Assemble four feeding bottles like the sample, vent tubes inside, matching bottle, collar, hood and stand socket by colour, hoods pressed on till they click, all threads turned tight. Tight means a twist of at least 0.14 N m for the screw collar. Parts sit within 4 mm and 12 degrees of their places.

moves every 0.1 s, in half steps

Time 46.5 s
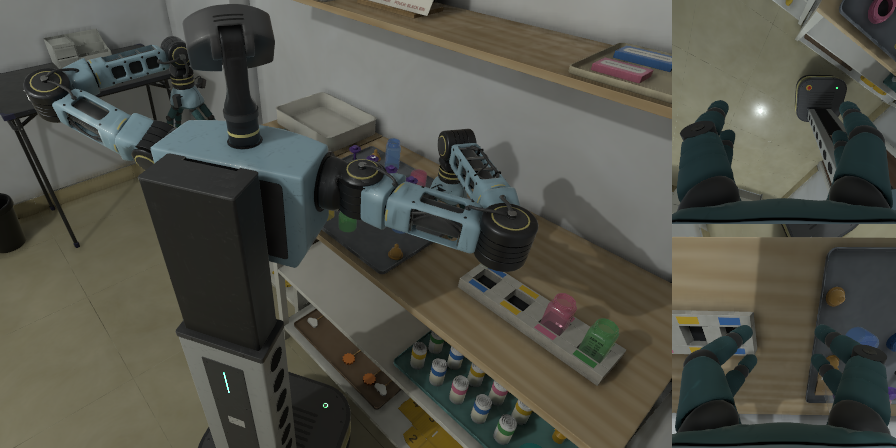C539 R563680479501600499435501576064t519460631i519540631m481540631r481460631e569628402 L398652548500600500593500464111t519566631i519434631m481434631r481566631e339605502

R389510588501498503500
R389510588
R389510588
R387510587502498501500
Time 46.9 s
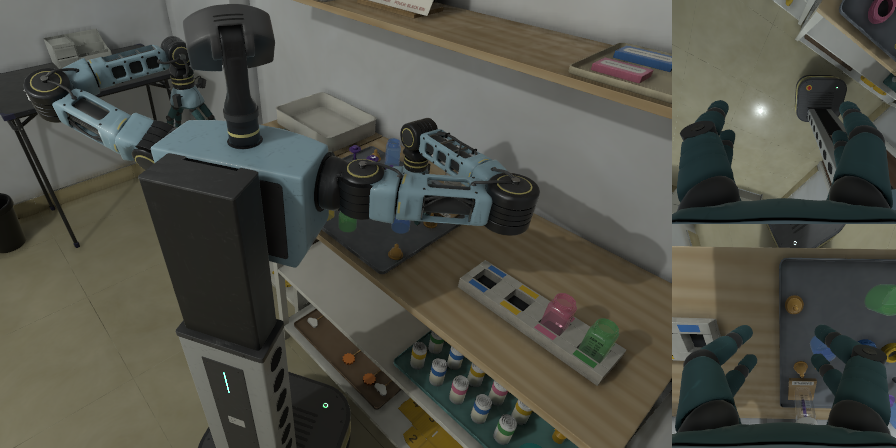C539 R545681495501600499435501576064t519460631i519540631m481540631r481460631e578626424 L398652549500600500593500464111t519566631i519434631m481434631r481566631e339605502

R387508587e505490653
R387510587e494492654
R390508586501498503500e479490649
R390510586e463492648
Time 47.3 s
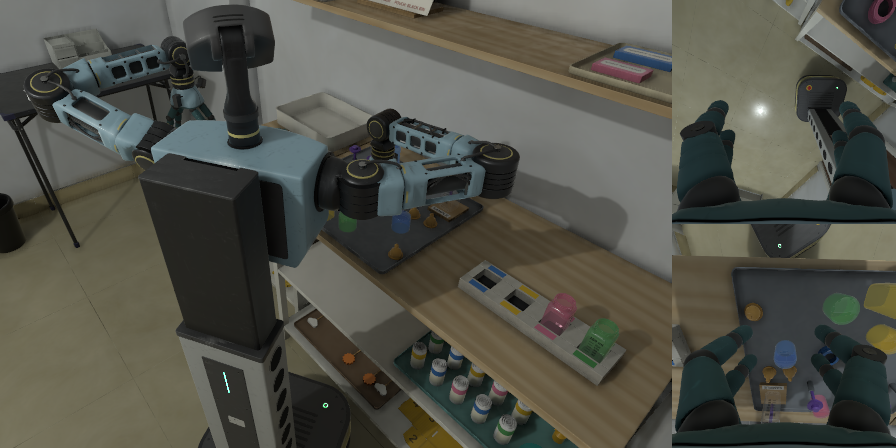C539 R527683510501600499434501575064t519460631i519540631m481540631r481460631e578625450 L398652549500600500593500464111t519566631i519434631m481434631r481566631e339605501

R390510586
R390510586504498501500
R389510588
R390510586
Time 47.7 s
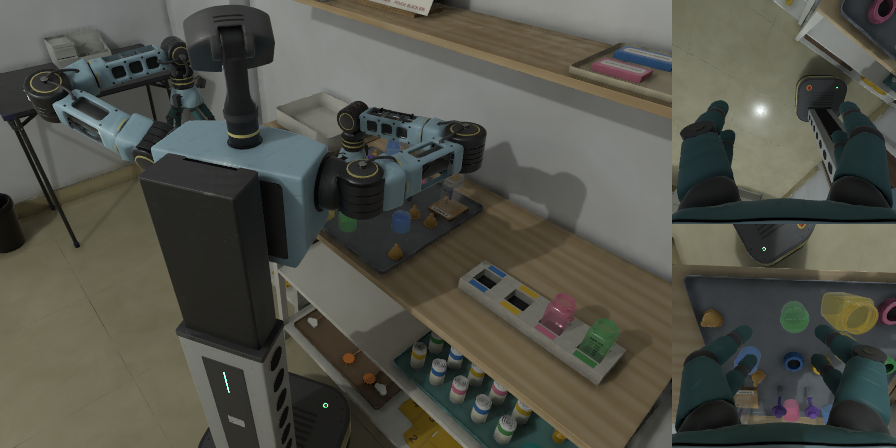C539 R508685526501600499433501574064t519460631i519540631m481540631r481460631e568624474 L398652549500600500593500464111t519566631i519434631m481434631r481566631e339605501

R392512585
R399516579501498503500
R419520562e423508568
R442522544
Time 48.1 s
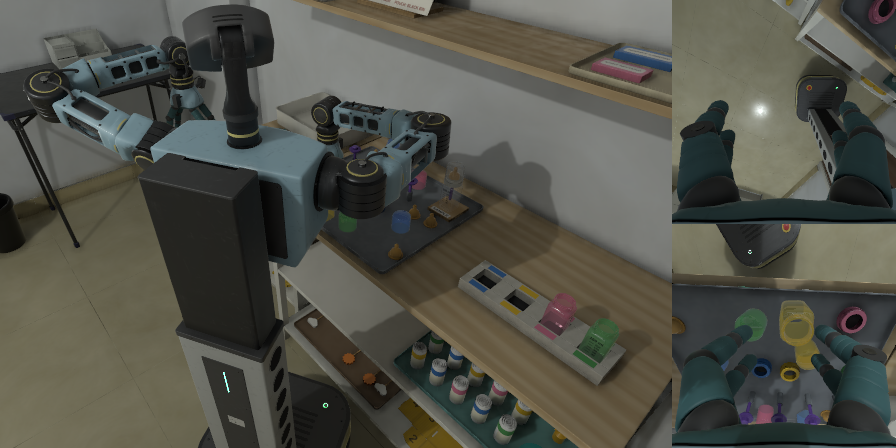C539 R492688539500600499433501574064t519460631i519540631m481540631r481460631e553626490 L398652549500600500593500464111t519566631i519434631m481434631r481566631e338605501

R469518524
hold
hold
hold
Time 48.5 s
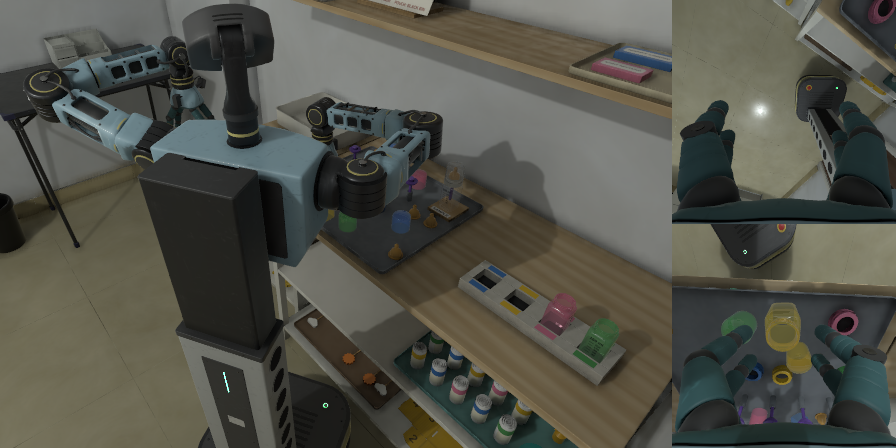C539 R490689541500600499432500574064t519460631i519540631m481540631r481460631e549627493 L398652549500600500593500464111t519566631i519434631m481434631r481566631e338605501

hold
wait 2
R501498496
R504498495
hold
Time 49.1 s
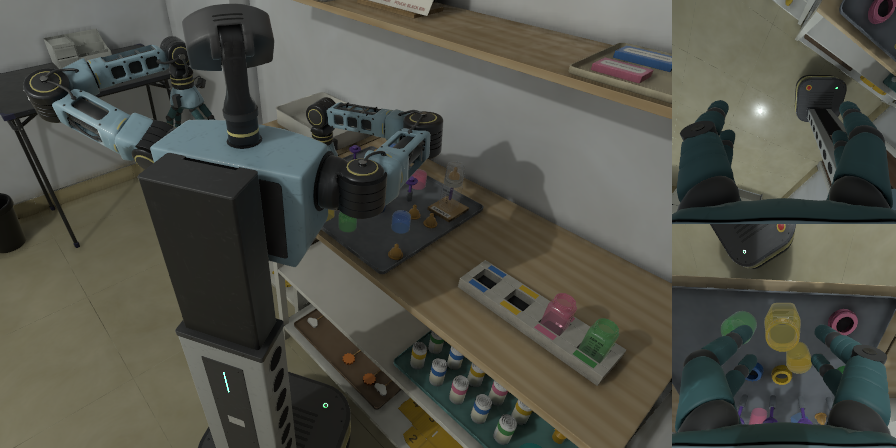C539 R490689541500600500432500574064t519460631i519540631m481540631r481460631e549627493 L398652549500600500593500464111t519566631i519434631m481434631r481566631e338605501

hold
hold
R501512498
R503528497
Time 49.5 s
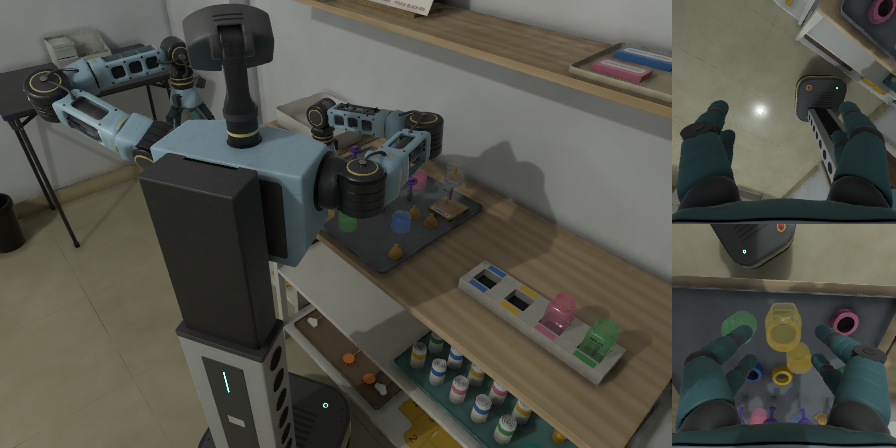C539 R490690541500600500432500574064t519460631i519540631m481540631r481460631e549627493 L398652549500600500593500464111t519566631i519434631m481434631r481566631e338605501

R503550497501498498500
R503562497
R501560498
R501550498502500501500
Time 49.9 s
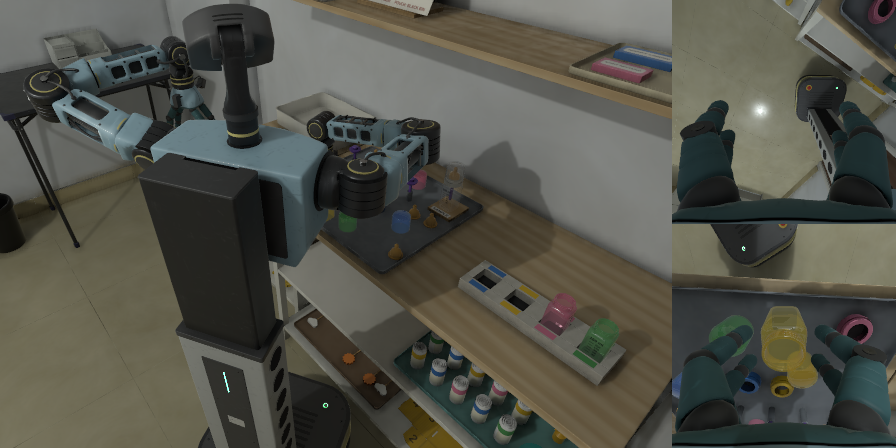C539 R490700541501600499432501573064t519460631i519540631m481540631r481460631e549632493 L398652549500600500593500464111t519566631i519434631m481434631r481566631e338605501

R501532498
R501518496
hold
hold
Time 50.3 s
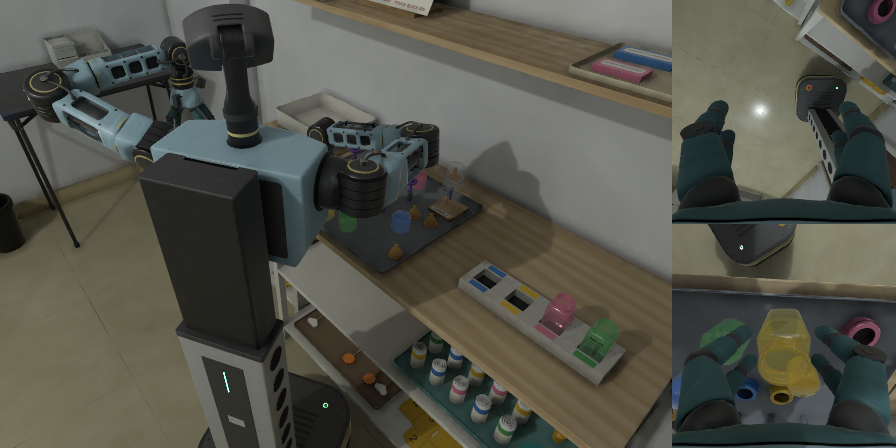C539 R490704541500600500432500573064t519460631i519540631m481540631r481460631e548634493 L398652549500600500593500464111t519566631i519434631m481434631r481566631e338605501

hold
Rt500505500i500495500m500495500r500505500
hold
Rt500505500i500495500m500495500r500505500
Rt500505500i500495500m500495500r500505500
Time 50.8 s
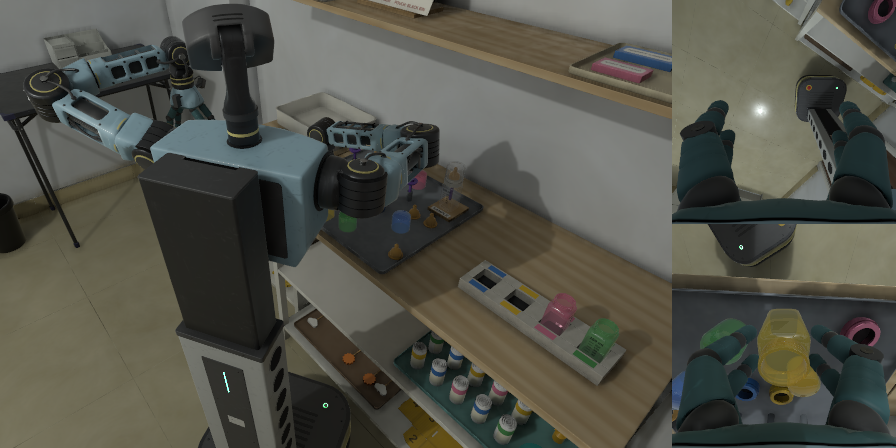C539 R490704541500600500432500573055t519465631i519535631m481535631r481464631e549634493 L398652549500600500593500464111t519566631i519434631m481434631r481566631e338605501

Rt500505500i500495500m500495500r500505500
Rt500505500i500495500m500495500r500505500
Rt499500500i500499500m500495500r500505500
Rt500504499i500494499m500494499r500506499
Rt500510498i500484497m500484497r500515497
Rt500517496i500475493m500475493r500524493
Rt500517496i500474493m500474493r500525493
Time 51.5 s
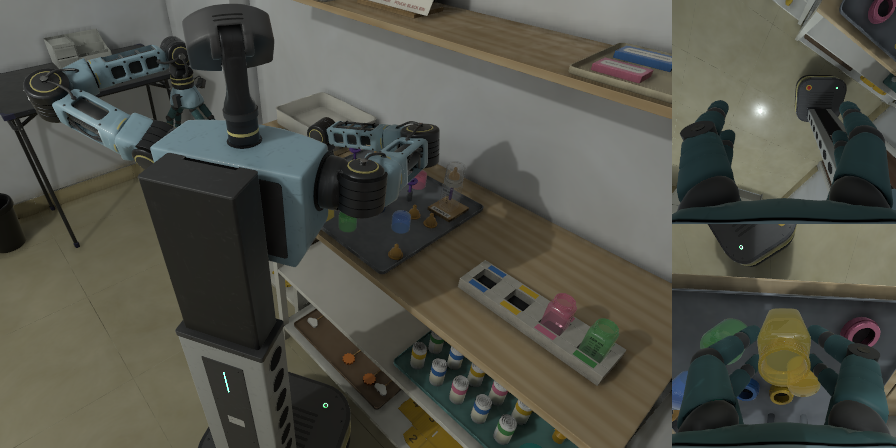C539 R490704541500600500432500573046t519469630i519532631m481531631r481469631e549634493 L398652549500600500593500464111t519566631i519434631m481434631r481566631e338605501

hold
hold
R501478498
R501454496
R507418492500502500500e512460495
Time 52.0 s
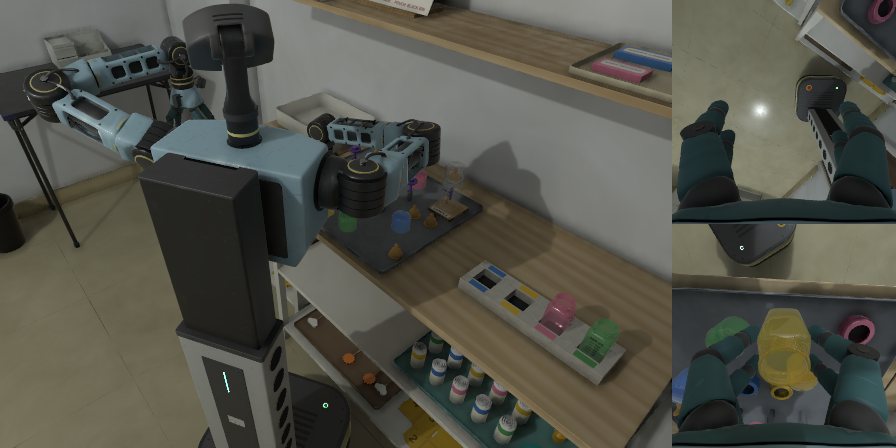C539 R490699541500600500432500573046t519469630i519532631m481531631r481469631e549633493 L398652549500600500593500464111t519566631i519434631m481434631r481566631e338605501

R518398485e523450488
R540396467e542446469
R565410448
R588442430500502500500
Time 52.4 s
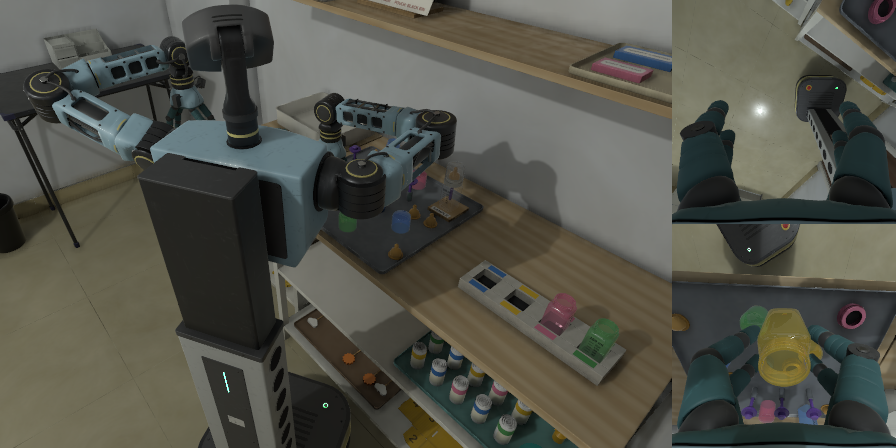C539 R497683535500600501433499574046t519469630i519532631m481531631r481469631e556624488 L398652549500600500593500464111t519566631i519434631m481434631r481566631e338606501

R602470420
R608492413498502499500
R611502412
R611508412496502499500
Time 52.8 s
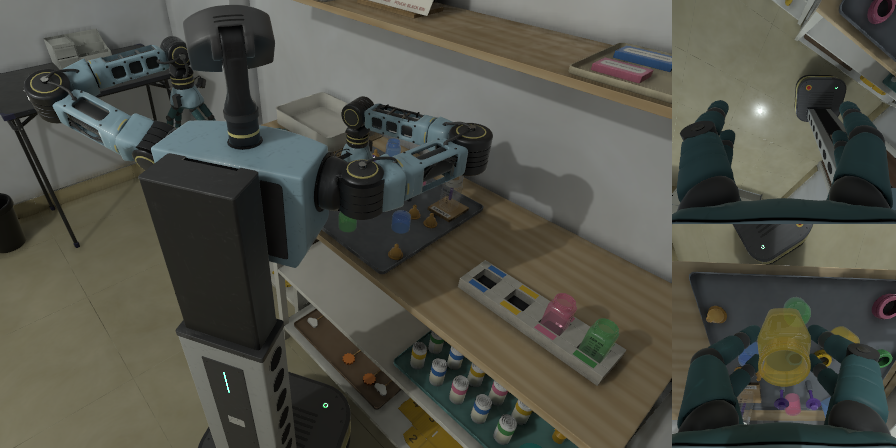C539 R515681521500600501433499574046t519469630i519532631m481531631r481469631e570624471 L398652549500600500593500464111t519566631i519434631m481434631r481566631e338606501

R609510411e555504369
R609510411498502499500e543504362
R609508411e530504356
R611508412498502499500
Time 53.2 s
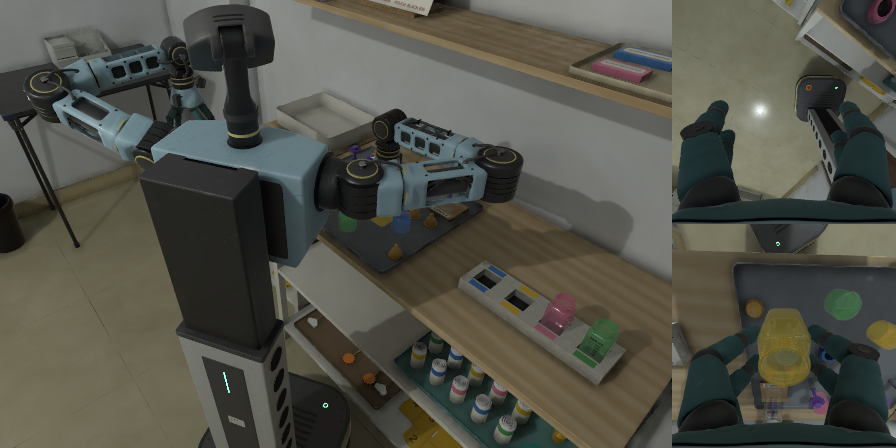C539 R534682506500600501434499575046t519469630i519532631m481531631r481469631e578625447 L398652549500600500593500464111t519566631i519434631m481434631r481566631e338606501

R611508412
R609510411
R609510411498502499500
R608508413
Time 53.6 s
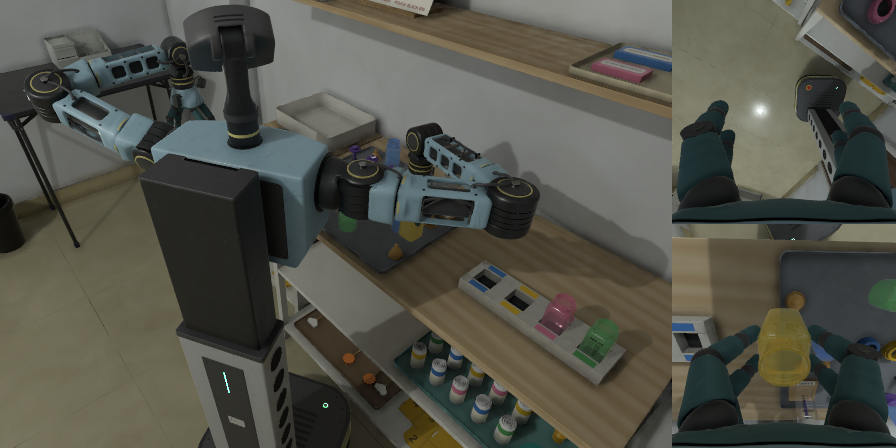C539 R552684492499600501435499576046t519469630i519532631m481531631r481469631e577626421 L398652548500600500593500464111t519566631i519434631m481434631r481566631e338606501

R608508413499502497500
R609508411
R611510412499502497500e450508408
R611508412e452508421
